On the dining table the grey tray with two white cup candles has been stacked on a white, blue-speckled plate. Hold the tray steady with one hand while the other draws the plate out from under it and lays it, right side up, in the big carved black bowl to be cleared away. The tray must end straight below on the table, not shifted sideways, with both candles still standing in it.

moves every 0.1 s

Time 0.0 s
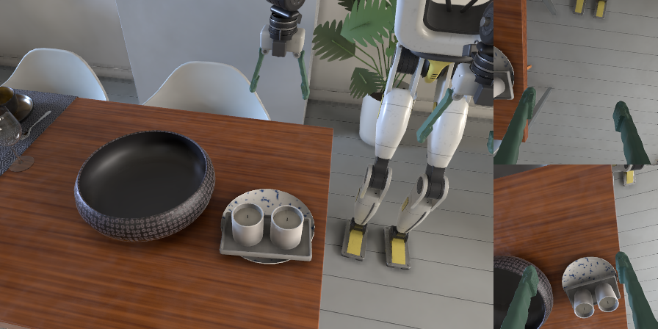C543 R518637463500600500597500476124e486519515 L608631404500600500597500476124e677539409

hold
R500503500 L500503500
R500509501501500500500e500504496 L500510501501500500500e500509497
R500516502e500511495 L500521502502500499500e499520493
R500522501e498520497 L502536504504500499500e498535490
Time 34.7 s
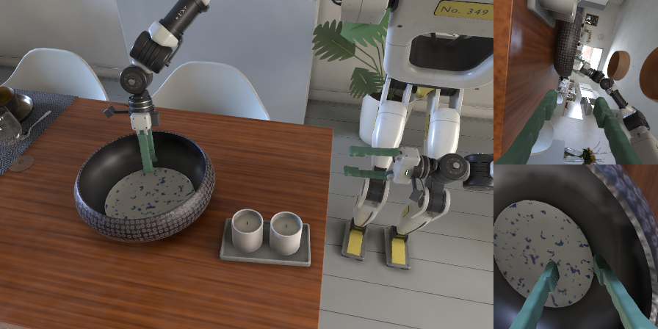C543 R426693452503596471489529595056e480573509 L565675439401499510500400495060e705640407

R501472502493500499500
R500472501494500499500
R500473502494500499500e502487521
R500474503494500499500e503486520
R500474504493500499500e503485517
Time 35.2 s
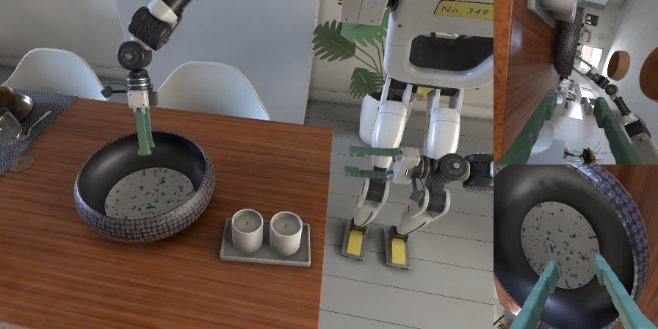C543 R426677453504591458489542590056e481566522 L566675439401499510500400495060e705640407

R500473505493500499524e505482516
R500469508493500499500e506480516
R499466510492500498500e508479517
R500472509493500498500e506484513
R500486505
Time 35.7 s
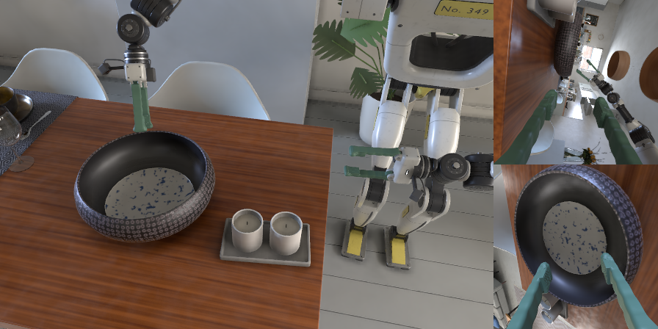C543 R426662458505585447491553584080e484556530 L566675439401499510500400496060e705640407

hold
hold
hold
R500500500
hold
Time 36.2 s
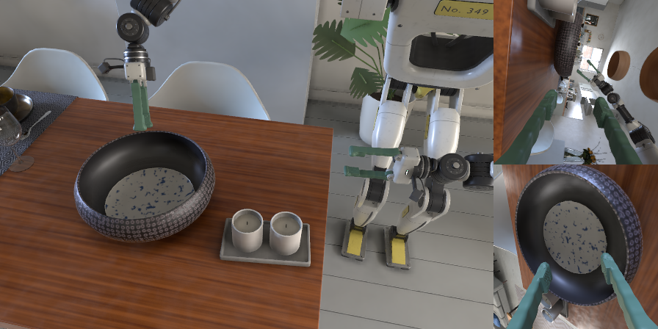C543 R425662457506585447491553584080e484556531 L566675439401499510500400495060e705640407

hold
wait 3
R499500499
hold
hold
hold
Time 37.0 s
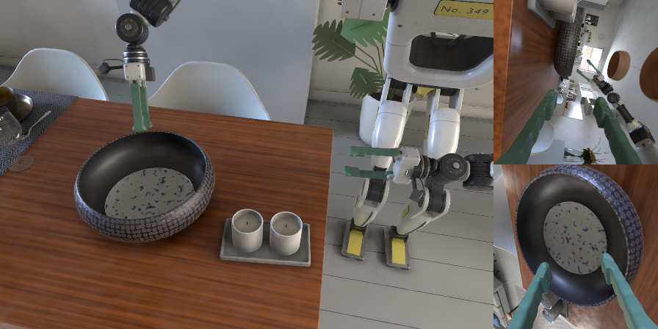C543 R425662457506585447491553584080e484556530 L565675439401499510500400495060e705640407

hold
hold
hold
hold
hold
